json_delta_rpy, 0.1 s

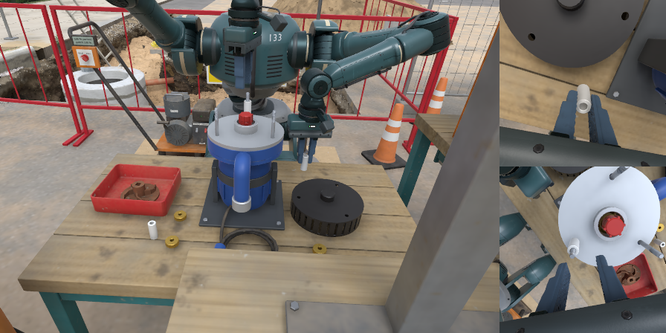R 372 -16 1033, 0 0 -100, 96 -29 0, 35. L 352 156 819, 0 -1 -100, 9 -100 1, 16. Base. Camera 1110 24 1260, -85 -2 -53, -4 100 3

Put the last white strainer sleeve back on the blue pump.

{"right": {"position": {"x": 18.8, "y": -17.6, "z": 0.4}, "rotation": {"roll": 0.0, "pitch": -0.1, "yaw": -0.6}}, "left": {"position": {"x": 0.6, "y": -0.3, "z": 24.9}, "rotation": {"roll": 0.0, "pitch": 0.0, "yaw": -8.6}, "grip": 0.00}}
